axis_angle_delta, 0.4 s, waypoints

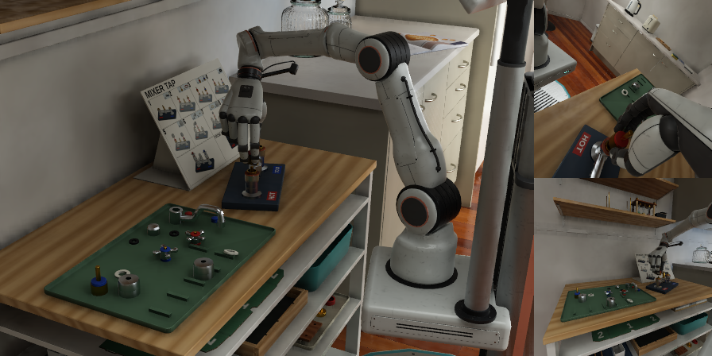R 519 -160 139, 0 0 -100, -5 100 0, 27, tips 22 40 177, 34 89 178, 9 88 178, -15 61 79, -31 59 72. Base. Camera 106 1601 857, 19 -90 -40, -98 -21 1

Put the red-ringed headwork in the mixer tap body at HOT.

position: 0.1 0.1 -1.5; gripper: 1.2; thumb: 0.1 1.3 -0.3; index: -0.1 -0.7 -0.2; middle: 0.0 -0.7 -0.3; ring: 0.0 0.1 0.0; little: 0.1 -0.1 0.1
